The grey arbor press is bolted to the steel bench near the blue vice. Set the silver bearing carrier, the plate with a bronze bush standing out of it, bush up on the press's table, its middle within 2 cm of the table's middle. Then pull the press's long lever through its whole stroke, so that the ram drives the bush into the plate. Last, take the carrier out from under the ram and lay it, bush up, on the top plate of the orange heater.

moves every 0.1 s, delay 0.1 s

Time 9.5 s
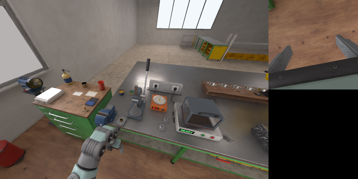C538 R462697316500600500597500474110e446631264

hold
B501498502
B502492507
B504485514
B506477522
B508470529
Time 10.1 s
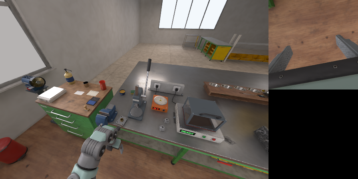C538 R462697316500600500597500474110e446631265

B511463535
B513456541
B515451547
B516446552
B518442555
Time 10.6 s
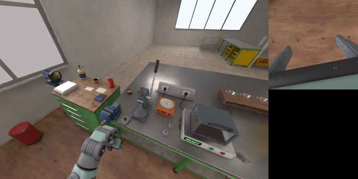C538 R462697316500600500597500474110e445631265

B519438559
B520436562
B521434563
B522433564
B522433565
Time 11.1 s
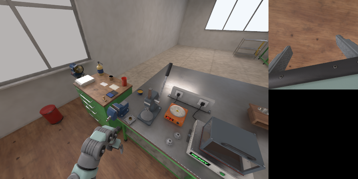C538 R462697316500600500597500474110e446631264

B521434564
B520435563
B520437560
B519440557
B517444553
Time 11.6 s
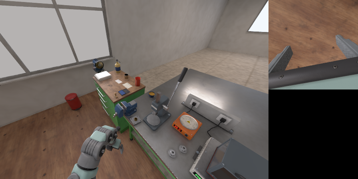C538 R462697316500600500597500474110e444631265

B515449549
B513455544
B512461538
B510467532
B507473525
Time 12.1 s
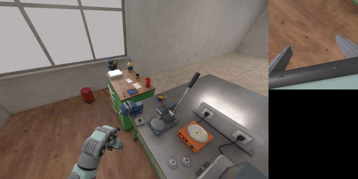C538 R462697316500600500597500474110e445631265

B505481518
B503488511
hold
hold
hold
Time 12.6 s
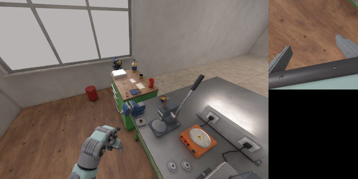C538 R462697316500600500597500474110e446631264

hold
hold
R510500508504498500500
R521500516508496500500
R531499524511493500500e514513504
R536498529514492500500e519515503
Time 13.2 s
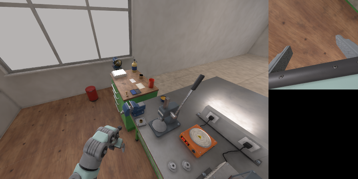C538 R466697319500600505597502477110e448631264

R539498532516491499500
R539499531516492499500
R538498531515492499500e526515503
R539498531515491499500e531518504
R539498530516491500500
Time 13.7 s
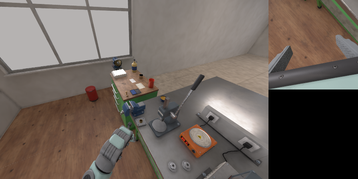C538 R486696335497595531600505493110e460638267

R538498530516492500500
R538497531516492500500
R538497531516491500500
R538497530517491500500
R537497529516491500500
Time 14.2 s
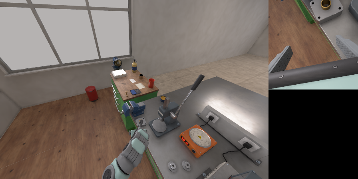C538 R507695352491583554599504511110e479645270

R537496529516492500500
R535495528515492501500
R521498517510495501500
R508499506
hold
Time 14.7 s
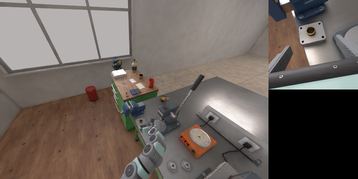C538 R525693366482568571597500525110e501651272

hold
hold
hold
R499501500
hold
hold
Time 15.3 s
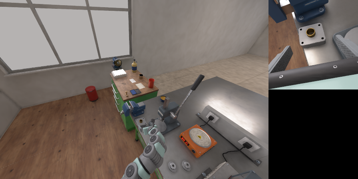C538 R524693366482567572597500525110e501651272

hold
R496508506
R493517514
R490526522500499500500
R490530527501499500500
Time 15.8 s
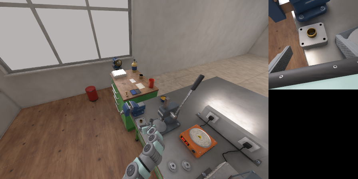C538 R522698370481567572597500525110e502652273

R490532529
R491531528501500500460
R493528525501500500460
R495522521501500500460
R497512512
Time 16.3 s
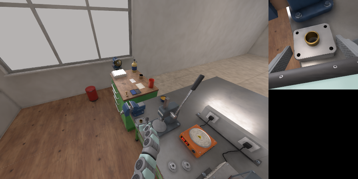C538 R517716386481567572596500526101e516655280

R499505503500500500460
R499504498499500501490
R499504498499500501490
R499504498499500501490
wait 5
R499493499
R499482498
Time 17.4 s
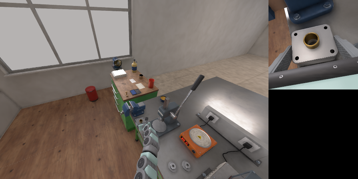C538 R517716386481566572597499526100e516655280

R505471496500502501500
R513469493501505500500
R517476484501507500500
R522480480501509499500
R528488473501512499500
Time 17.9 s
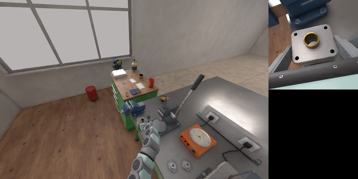C538 R521705381484567572598501521100e508654278

R533493469501514500500
R535498465500515500500
R537498464500515500500
R536499463500515500500e487503484
R538498463500515499500e489502485
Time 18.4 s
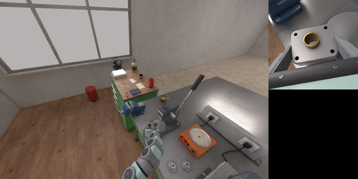C538 R537703363502567574600501497100e498657268

R537498463500515499500e491502485
R534497465501514499500e493502487
R523495478501509500500
R509497492
hold
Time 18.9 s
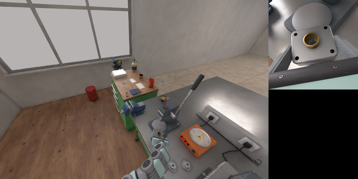C538 R554703345519568571597500474100e494658262

hold
hold
hold
R501496501
R501496502
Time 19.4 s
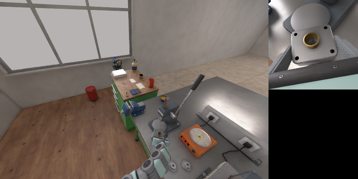C538 R554702345519568571596500473100e494658262

hold
hold
hold
R503498510
R507498522501500499500
R510497533
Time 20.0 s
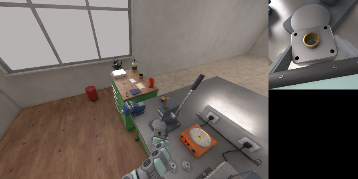C538 R555702347519568571596500473100e496657263

R510498538501500500500
R510498539
R511499536
R509501531
R508502527
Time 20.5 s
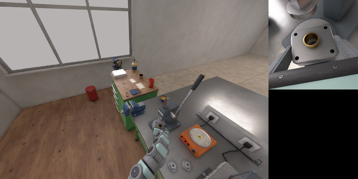C538 R560703366520568571596500473100e509656272

R505505518
R503508509501500500510
R502506502
hold
R498504499
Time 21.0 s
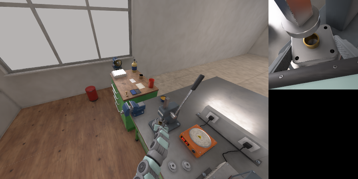C538 R563706374521566572596499472100e516656275

hold
hold
hold
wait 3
R500501499
R499501499
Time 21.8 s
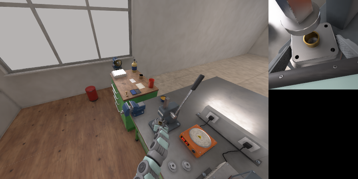C538 R563707374520567572596500473110e517656275

R499501499
hold
hold
R497493489
R494486476
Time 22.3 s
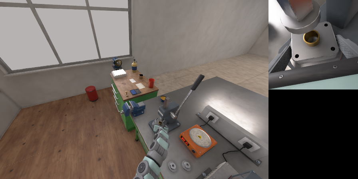C538 R563707374520567572596500473110e516656275

R491482465e468495488
R494478460499501500500
R501477458499504500500
R509478459499506500500
R521480462499508499500
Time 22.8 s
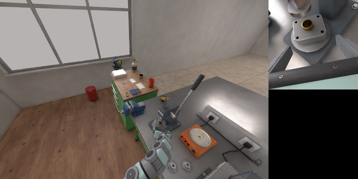C538 R560696354522567571595501470110e501654269

R530481464499510499500
R537482465499512500500
R543482467500514500500
R545482467500514500500e514491500
R544482467500514500500e515489502
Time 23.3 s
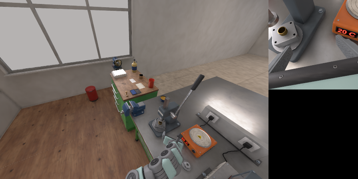C538 R578686335536567565587500452110e502651265

R540482471500514501500
R535481476500513503500
R529477484501512505500
R522473491503512508500
R513473499504511512500
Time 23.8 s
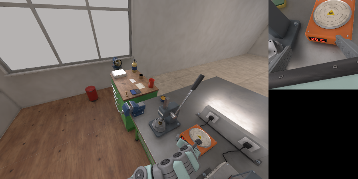C538 R596675323546568557574506433110e511645267

R507471506505510513500
R503469512505509515500
R500469513506508516500
R500468514506508516500e527475509
R500469513506508516500
